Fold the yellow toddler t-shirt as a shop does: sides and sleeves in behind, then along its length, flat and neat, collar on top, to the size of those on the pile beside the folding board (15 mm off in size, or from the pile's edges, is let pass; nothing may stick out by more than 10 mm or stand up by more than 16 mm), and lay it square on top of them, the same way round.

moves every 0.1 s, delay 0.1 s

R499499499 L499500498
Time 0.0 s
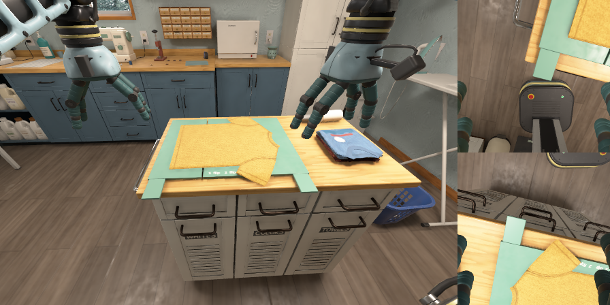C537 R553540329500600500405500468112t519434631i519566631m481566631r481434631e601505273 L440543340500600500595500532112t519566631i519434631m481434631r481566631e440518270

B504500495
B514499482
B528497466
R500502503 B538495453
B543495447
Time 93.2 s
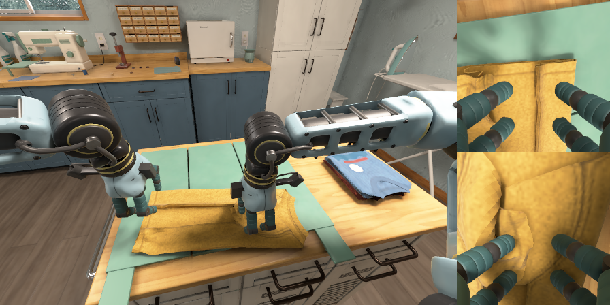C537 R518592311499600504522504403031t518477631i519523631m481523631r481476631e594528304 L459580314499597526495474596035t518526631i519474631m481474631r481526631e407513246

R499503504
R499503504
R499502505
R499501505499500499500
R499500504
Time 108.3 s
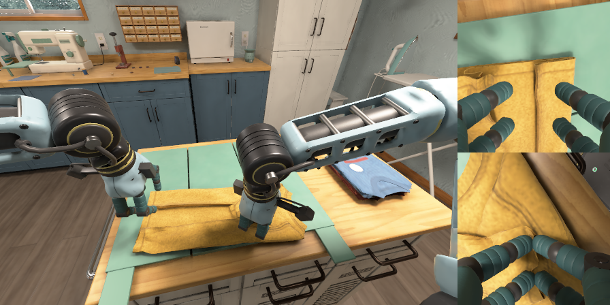C537 R521592309510598517452520415000t518492630i519506629m481508629r481494630e590521302 L459579314499597526495474596035t518526631i519474631m481474631r481526631e407513246

R500502498501508500500
R500502498
R500503498
R500503498
R500503498
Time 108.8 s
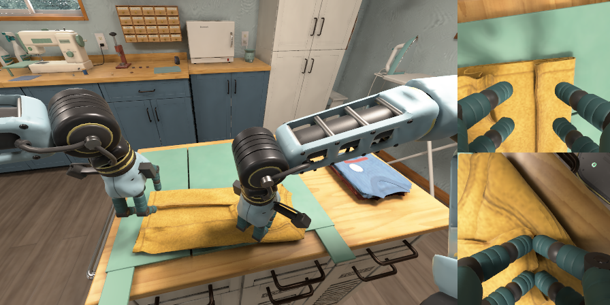C537 R521593308512598517444521420000t518492630i519506629m481508629r481494630e589520302 L459579314499597526495474596035t518526631i519474631m481474631r481526631e407513246

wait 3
Rr500512494
Rt500505498i500492496m500492496r500508496
Rt500499500i500501500m500499500r500499500
Rt500495501i500506501m500505501r500494501
Rt500494502i500507502m500505502r500493502
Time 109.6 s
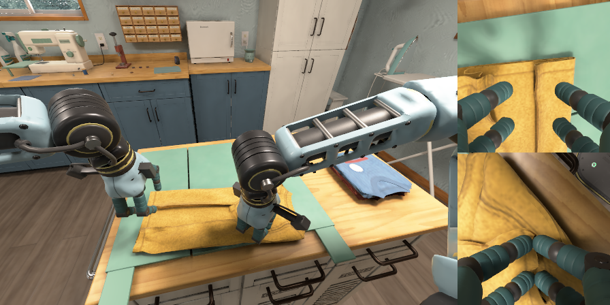C537 R521594308512598517444521420000t518492630i519507629m481508630r481493630e588520302 L459579314499597526495474596035t518526631i519474631m481474631r481526631e407513246

Rt500495501m500505501r500494501
Rt500496501i500506501m500505501r500494501
R500499499t500497500r500496500
R500498499t500496500i500505500m500505500r500495500
Ri500505500m500504500
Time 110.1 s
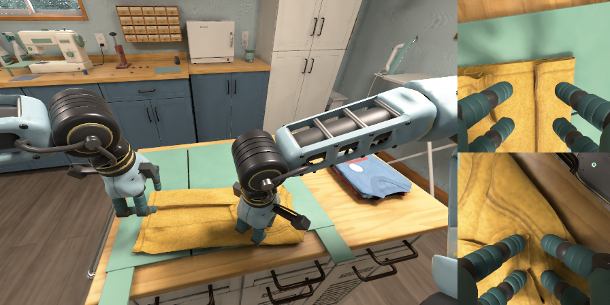C537 R521594308512598517444521420014t518485631i519515631m481514631r481485631e588520302 L459579314499597526495474596035t518526631i519474631m481474631r481526631e407513246

R500497499t500495500i500506500m500506500r500495500
R499495499499501500500t500492500i500509500m500509500r500492500
R499494500499502501500
R499492500498503502500i500505500
R499490500498503502500r500497500
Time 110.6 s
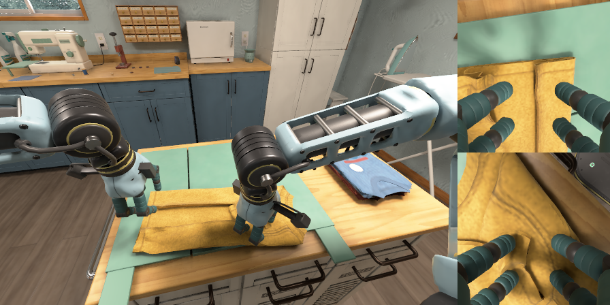C537 R521592308512598516443520421032t518476631i519524631m481524631r481477631e589520302 L459579314499597526495474596035t518526631i519474631m481474631r481526631e407513246

R498489500498504502500
R498488499497505502500
R498487500497506503500
R498486500497506503500
R498485500497506503500
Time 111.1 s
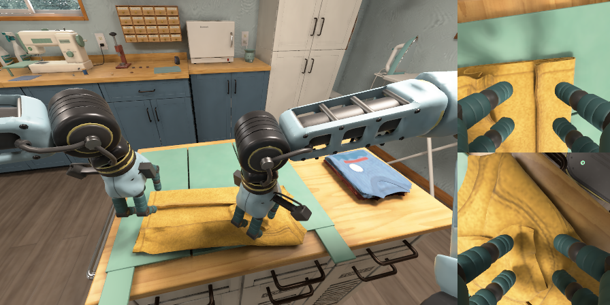C537 R520588308509599512437515424034t518475631i519525631m481525631r481475631e590520301 L459579314499597526495474596035t518526631i519474631m481474631r481526631e407513246

R498485500497506503500
R498486500497505503500
R497487500497505503500
R498488499497505502500
R498488500497505502500
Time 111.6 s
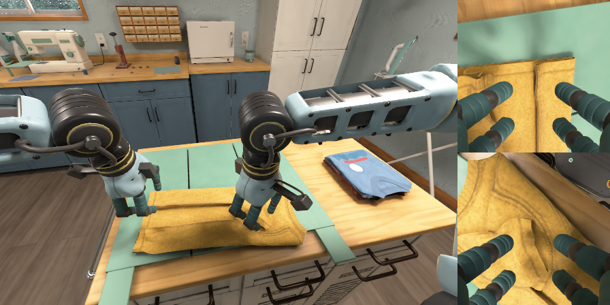C537 R519582309506600507431509428034t518475631i519525631m481525631r481475631e592520300 L459579314499597526495474596035t518526631i519474631m481474631r481526631e407513246

R498490500498504502500
R499491500498504502500
R499494499
hold
hold
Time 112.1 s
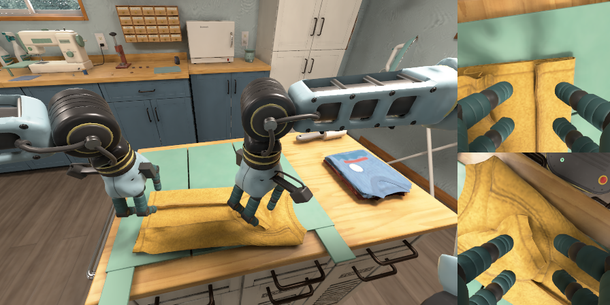C537 R519579309504600503427505432034t518475631i519525631m481525631r481475631e592520300 L459579314499597526495474596035t518526631i519474631m481474631r481526631e407513246

hold
R487500497500503500500t500501500i500499500m500499500r500501500e486492503 L499500500500504501500t500499500i500501500m500501500r500499500
R474500496500506501500t500505499i500494499m500494499r500506499e474487506 L498501501499507501500t500496499i500506499m500506499r500493499
R463500495500508501500t500501500i500499500m500499500r500501500 L498502502499510501500t500499500i500501500m500501500r500499500
R459500494500509501500 L497503503499513501500t500496499i500505499m500506499r500494499
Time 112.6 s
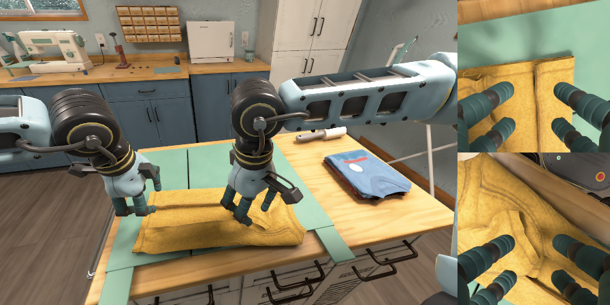C537 R514579308504600503424505435029t518477631i519523631m481523631r481477631e589518300 L458580315499597525499475597031t518524631i519476631m481476631r481523631e406513246

R460500494500510501500 L497503504499515501500t500500501i500499500m500499500r500501500
R461501493499510501500m500501500r500499500 L498502504499516501500
R462501493499510502500 L498502504498518501500t500501500
R463501494500509502500 L497503504498519502500
R464501494500509502500 L497503505498520502500
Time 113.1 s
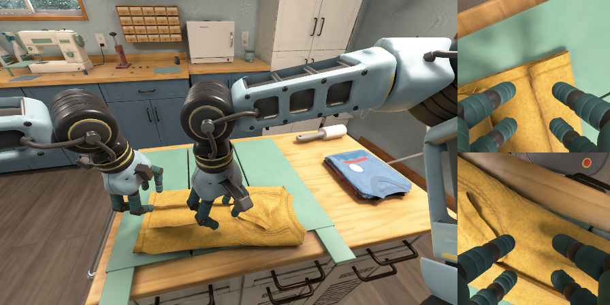C537 R498579306504600502416504445031t518476631i519524631m481524631r481476631e574513303 L458581316503597523520477595030t518523631i519477631m481477631r481523631e405516248

R465502494500510502500 L497503506498521502500
R467502495500510502500 L497504506498522502500
R468502495500510502500 L497504506498523502500
R470502495499510501500 L497504506498524501500
R471502495499510501500 L497504507498524501500
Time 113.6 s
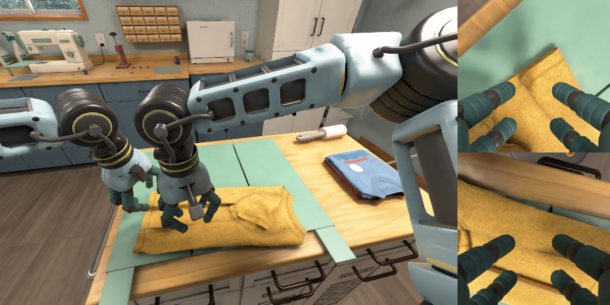C537 R485580304502600501410502457031t518476631i519524631m481524631r481476631e560512303 L456583319506598518548481586030t518523631i519476631m481476631r481523631e404520250

R472502495500509502500 L497504507498524502500
R473502495500509502500 L498504507498525502500
R475502495500509502500 L498504506498524502500e503508509
R476503495500510501500 L498504506498524502500e504506508
R477503496500508500500 L498503506498523502500
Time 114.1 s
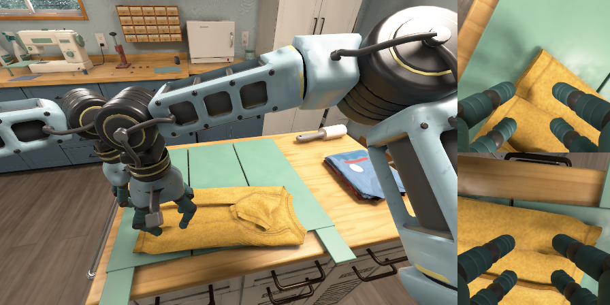C537 R474581302501600500405501469031t518476631i519524631m481524631r481476631e550512302 L455584322509599512574485565030t518523631i519476631m481476631r481523631e404524254

R478504496500507499500 L497503506498523502500
R479505496500506498500 L497503506498522502500
R480506496501505498500 L498503506499521501500
R481506496501505498500 L499503505499520501500
R482507496501504498500e475502490 L499503505499519501500
